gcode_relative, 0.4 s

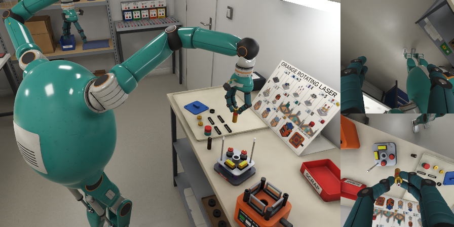R 301 -606 257, 1 4 -100, 32 95 4, 8, tips 0 -13 146, 12 12 147, -12 12 146. L 300 300 391, 0 0 -100, 0 -100 0, 126, tips 0 75 145, 12 -74 147, -12 -74 147. Base. Camera -486 -869 772, 67 49 -55, 57 -82 -3

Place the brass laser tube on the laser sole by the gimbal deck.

T1 G91 G1 X-48.1 Y-38.6 Z-38.6 A0.0 B0.0 C0.0 S0.0
